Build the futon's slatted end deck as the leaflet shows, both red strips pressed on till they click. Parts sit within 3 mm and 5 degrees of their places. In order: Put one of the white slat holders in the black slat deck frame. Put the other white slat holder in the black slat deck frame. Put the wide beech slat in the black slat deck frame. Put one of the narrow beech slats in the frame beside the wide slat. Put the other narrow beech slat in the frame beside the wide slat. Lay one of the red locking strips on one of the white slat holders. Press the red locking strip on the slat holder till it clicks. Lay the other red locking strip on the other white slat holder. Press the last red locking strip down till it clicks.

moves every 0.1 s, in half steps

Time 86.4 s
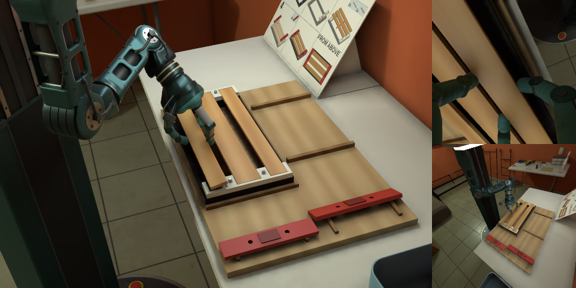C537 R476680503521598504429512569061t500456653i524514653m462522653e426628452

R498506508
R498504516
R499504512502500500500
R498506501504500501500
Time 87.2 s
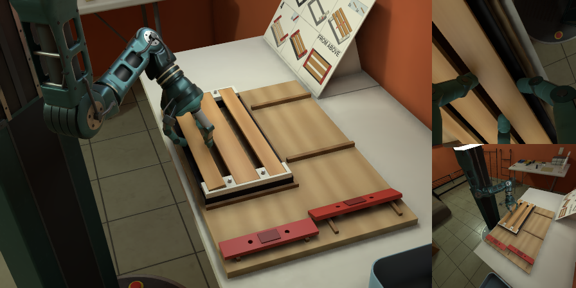C537 R475683504514599504428508569061t500455653i524514652m462522653e427629453

R504508499492500525500
R504506501493500521500
R502502500
hold
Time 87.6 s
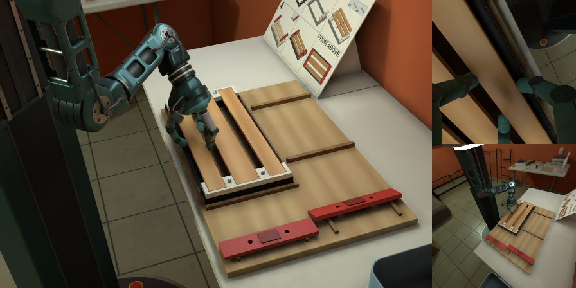C537 R475684504503600500428502569061t500455653i524514652m462522653e429629458

R500500498
hold
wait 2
Rt500500499i514508500
hold
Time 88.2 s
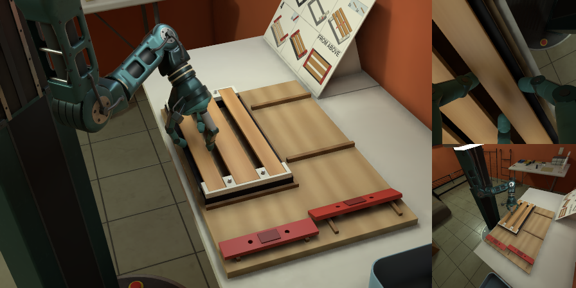C537 R475684504503600500428502569065t500455653i529517652m462522653e429629458

Rt500500498i513508499
Ri509505500
Rt500501499i502501500
Rt500501501
Rt500502502i498499500
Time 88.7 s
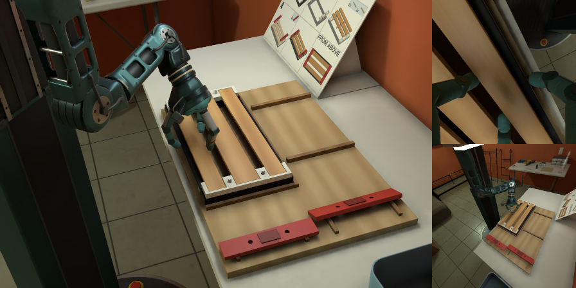C537 R475684504503600500428502569072t500455651i539523652m462522653e429629458

Rt500502503
Rt500501503
hold
Rt500500499
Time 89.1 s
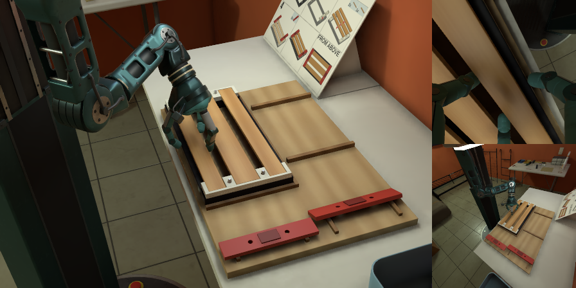C537 R475684504503600500428502569071t500456654i538522652m462522653e429629458

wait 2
R502498500
R506494501
R506472500t500499499
R508446492500502500500t500499499
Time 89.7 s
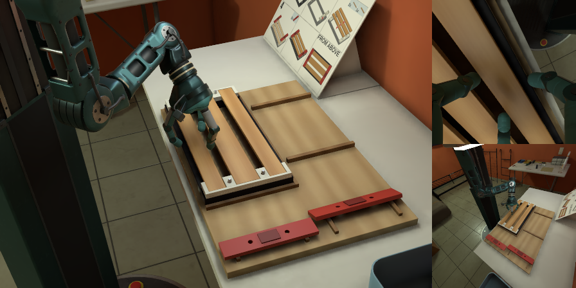C537 R476682504503600500428502569070t500456653i538522652m463521653e429629458

R520436468500504498500
R533442440501508494500
R543464420500512490500
R545484408499514485500
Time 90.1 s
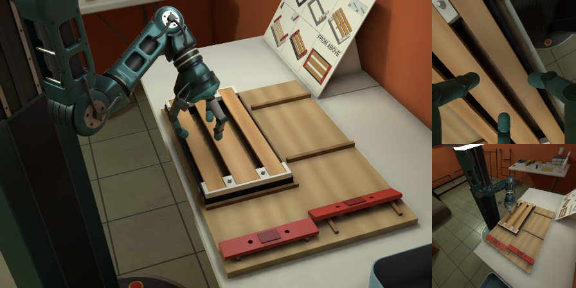C537 R483670493507600501432504573071t500455652i538522652m463521653e427629455

R543496403498518483500
R541498403498520483500
R541500403496522483500
R539500402494522484500
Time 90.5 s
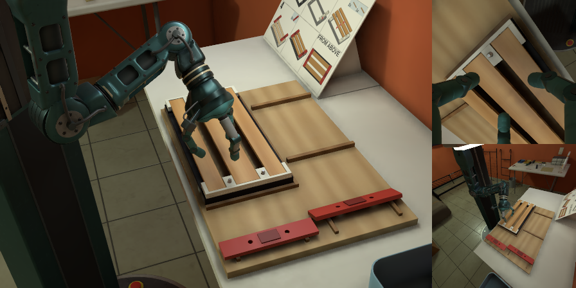C537 R492669472518598498444512582071t500455652i538522652m463521653e419628450

R539500402496522484500
R543500401496520483500
R543500401499520481500
R543500403500518482500
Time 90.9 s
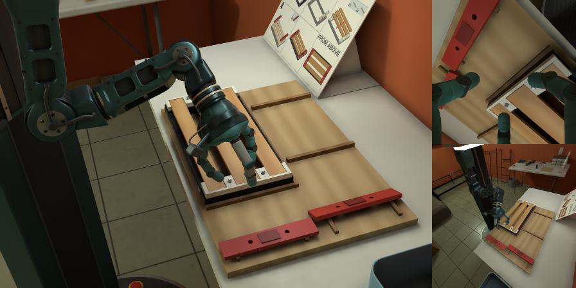C537 R502669451528596494458518589071t500455652i538522652m463521653e415628453

R540500405500518484500
R539500409498520483500
R533500424497518487500
R527500443496512493500
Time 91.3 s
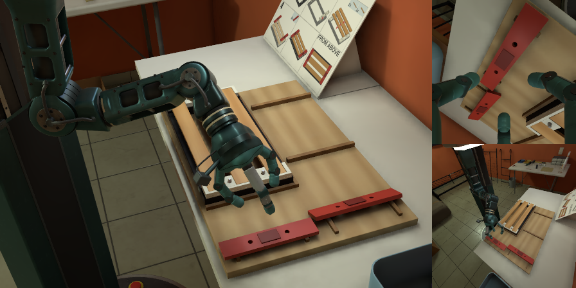C537 R510669432537592489473522594071t500455652i538522652m463521653e418628457

R516502467497508497500
hold
hold
hold
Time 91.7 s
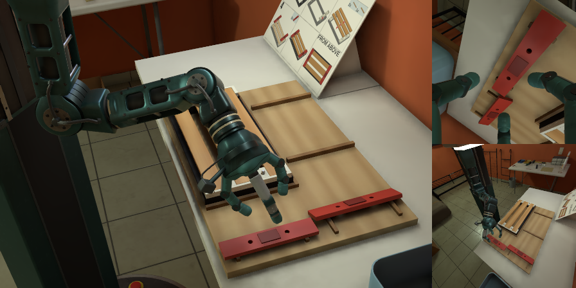C537 R512669428538592487476524594071t500455652i538522652m463521653e421628457

hold
R502512500503500511500
R502526500509500523500
R504538501514500536500
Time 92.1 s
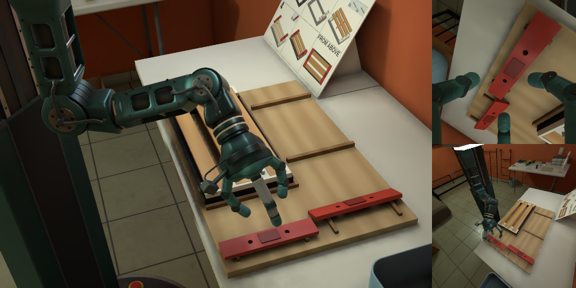C537 R512672428531595489475519595071t500455652i538522652m463521653e425629457

R506548501516500543500
R505556503515500541500
R501560502511500532500
R500550500506500518500
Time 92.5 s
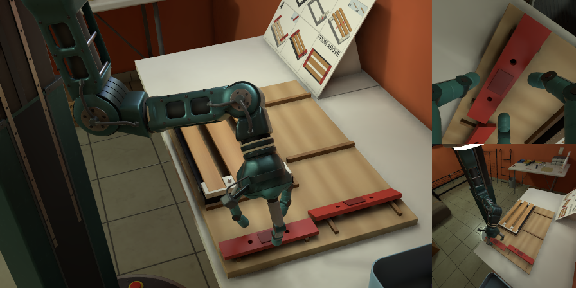C537 R512684429503600499472502596071t500455652i538522652m463521653e440628455

R500536500
R500520500
hold
hold
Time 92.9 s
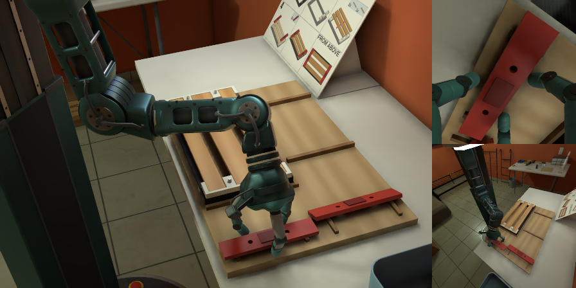C537 R512689429500600500472500596071t500455652i538522652m463521653e442628455

hold
Rt500516500
hold
hold
Rt500506499
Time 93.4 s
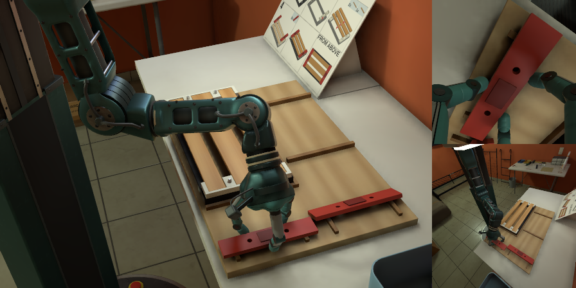C537 R512689429500600499472501596062t500468653i538522652m463521653e441628455

Rt500508499i501500500
Rt500510498
Rt500512497
Rt500512496
Rt500512495i499500501
Rt500513495
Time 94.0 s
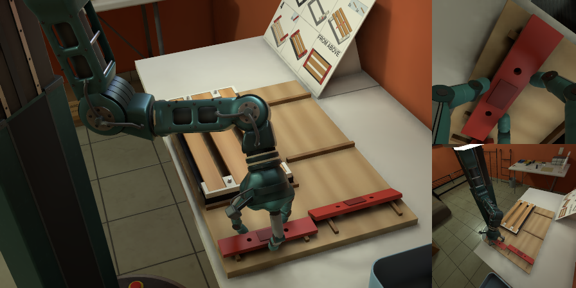C537 R512689429500600499472501596062t500471653i539523653m462522653e441628455

hold
hold
R500480500
R500456500
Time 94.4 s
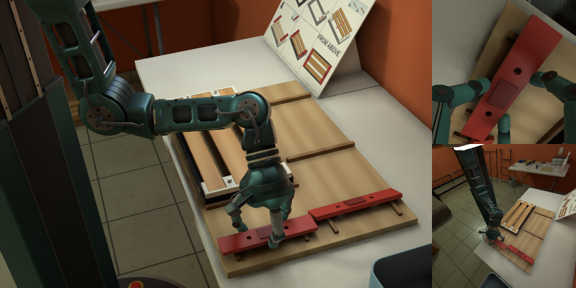C537 R512686429500600499472501596062t500471653i539523653m462522653e441628455

R500434500
R500426500
R500448500
hold
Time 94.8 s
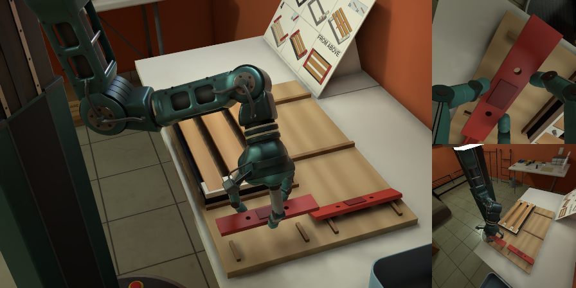C537 R512674429500600499472501596062t500471653i539523653m462522653e442627455

R500498500502500500500
R500500500
hold
R499500504
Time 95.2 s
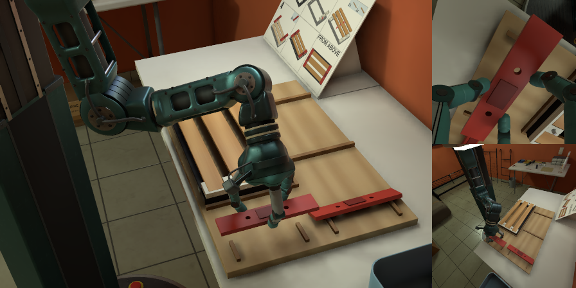C537 R512674429500600500472500596062t500471653i539523653m462522653e442627455

R497500522
R491500545
R485500568
R483500584500498500500
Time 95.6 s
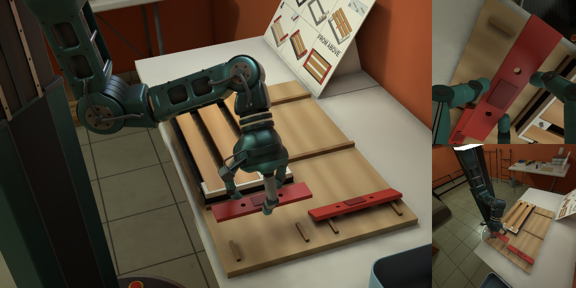C537 R509674440500600500471500596062t500471653i539523653m462522653e440628456

R481500594
R480500596
R482504590
R484508581
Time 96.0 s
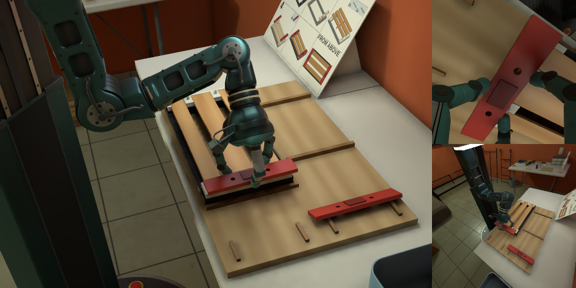C537 R505674459501600499471501596062t500471653i539523653m462522653e437628459

R488516557
R494522533
R496516516
hold
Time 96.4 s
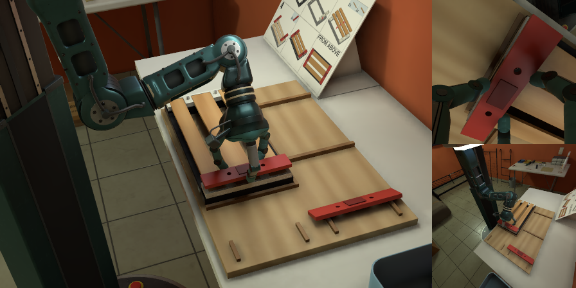C537 R503678466500600500471500596062t500471653i539523653m462522653e437628460

hold
hold
R500502500501498502500
R499504498503498503500
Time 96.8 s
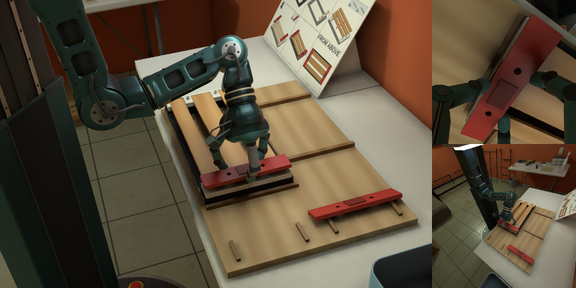C537 R503678466499600501470499595062t500471653i539523653m462522653e437628460

R500506498
R500506498
R500510500
R498514500
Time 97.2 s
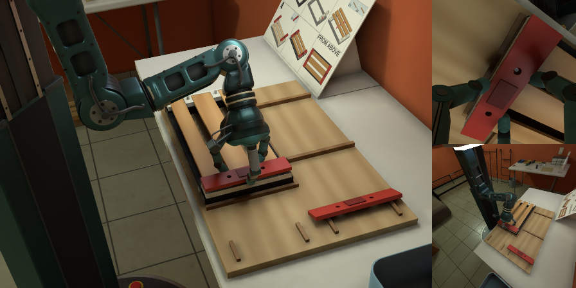C537 R503680466499600502470498595062t500471653i539523653m462522653e437628460

R498512500
hold
hold
Rt500487500i499499499
Rt500478499i498499498
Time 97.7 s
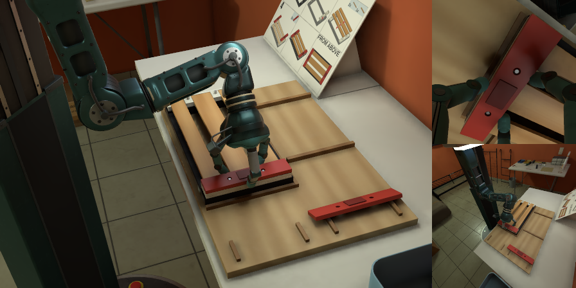C537 R503681466499600502470498595065t500465653i538522653m462522653e437628460

R500500500t500478499i498499497
Rt500488499
Rt500501500i500500499
Rt500506501i501500501
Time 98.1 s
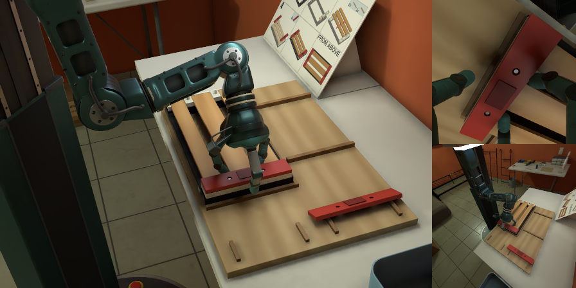C537 R503681466499600502470498595075t500450652i538522651m463522653e437628460

Rt500507501i501501503
Ri501500504
hold
hold
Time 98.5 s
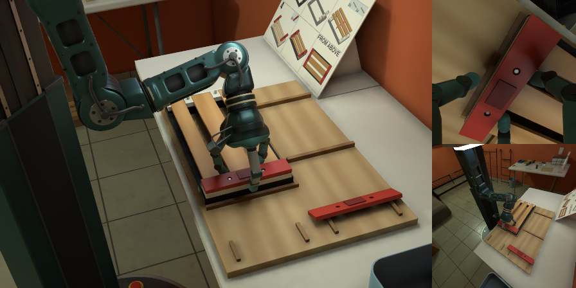C537 R503681466499600502470498595072t500455653i540523655m463522653e437628460

Ri498499500
Ri497498497
Ri499499496
R500500502i501501496
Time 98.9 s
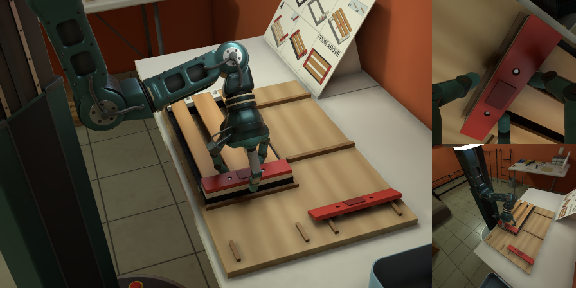C537 R503681466499600502470498595072t500456653i539522652m463522653e437628460

R499496504i500500496
R499480504i500500499
R500466502i500500502
R501468496500496500500
